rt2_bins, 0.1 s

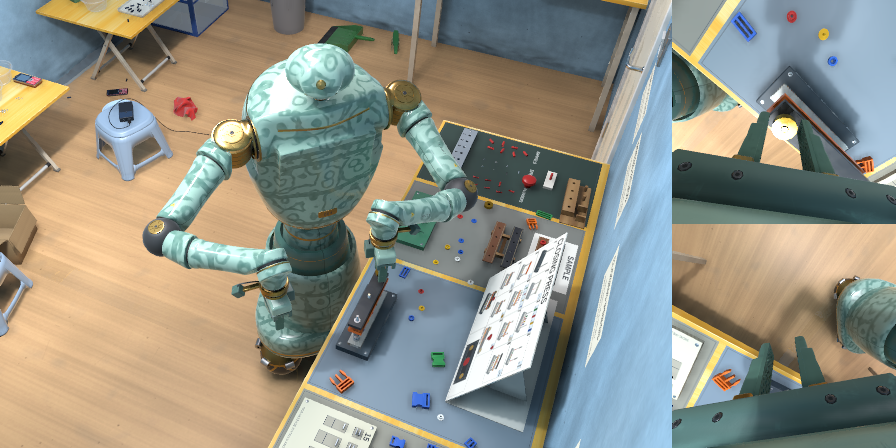R 492 -267 119, 0 0 -100, -100 -1 0, 27. L 456 31 132, 0 0 -100, 97 -24 0, 35. Base. Camera 1425 -498 1479, -63 26 -73, 38 93 1

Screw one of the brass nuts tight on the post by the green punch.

0 128 128 128 128 128 128 192 128 128 128 128 128 170 175 128 128 128
